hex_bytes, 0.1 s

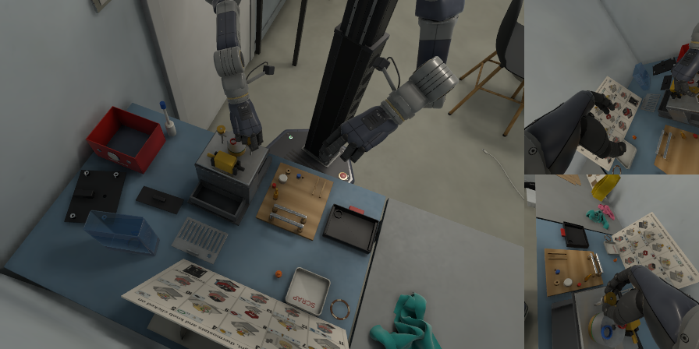R -1 843 577, 0 100 0, 39 0 -92, 18, tips 15 31 124, 25 62 125, 7 66 126, -9 40 60, -21 40 54. L 197 655 416, -23 97 -12, 85 26 45, 64, tips 15 -7 125, 24 -86 126, 7 -86 126, -10 -41 66, -21 -39 59. Base. Camera 1068, 3 88 48, 100 -4 0

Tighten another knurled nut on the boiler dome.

8058158077F4802A3DF7D800800800800800800800800800800800800800800800800800800800800800544800800800800800800800800800800800800800800800800800800
